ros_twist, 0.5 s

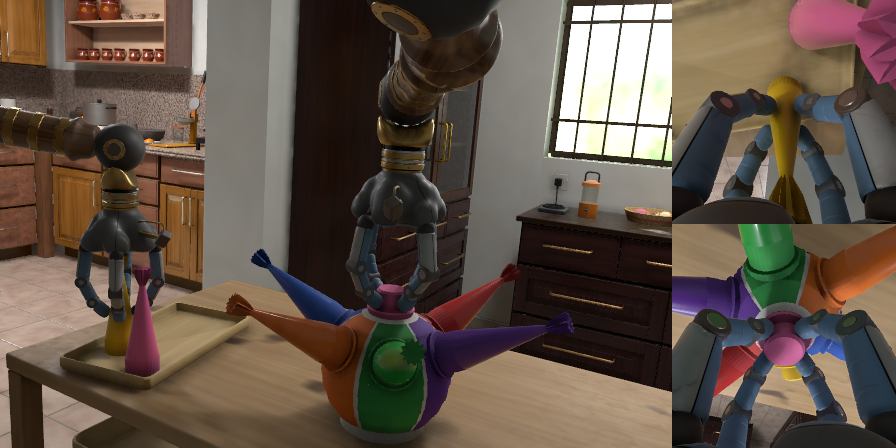R 701 57 200, 0 0 -100, -13 99 0, 38, tips 0 -29 178, 30 0 177, 0 28 178, -28 0 178. L 380 436 89, 0 0 -100, -26 -97 0, 35, tips 0 29 179, 25 0 180, 0 -26 179, -27 0 180. Camera 228 -653 466, 46 87 -19, 89 -46 6

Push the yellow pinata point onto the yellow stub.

right_twist: {linear: {x: -0.003, y: -0.002, z: 0.023}, angular: {x: 0.00, y: 0.00, z: 0.05}}
right_gripper: {position: 0.023}
right_thumb: {thumb_x: 0.000, thumb_y: 0.000, thumb_z: 0.000}
right_index: {index_x: 0.000, index_y: 0.000, index_z: 0.000}
right_middle: {middle_x: 0.000, middle_y: 0.000, middle_z: 0.000}
right_ring: {ring_x: 0.000, ring_y: 0.000, ring_z: 0.000}
left_twist: {linear: {x: 0.001, y: 0.001, z: 0.070}, angular: {x: 0.00, y: 0.00, z: 0.00}}
left_gripper: {position: 0.016}
left_thumb: {thumb_x: 0.000, thumb_y: -0.023, thumb_z: -0.010}
left_index: {index_x: -0.020, index_y: 0.000, index_z: -0.015}
left_middle: {middle_x: 0.000, middle_y: 0.032, middle_z: -0.013}
left_ring: {ring_x: 0.033, ring_y: 0.000, ring_z: -0.015}
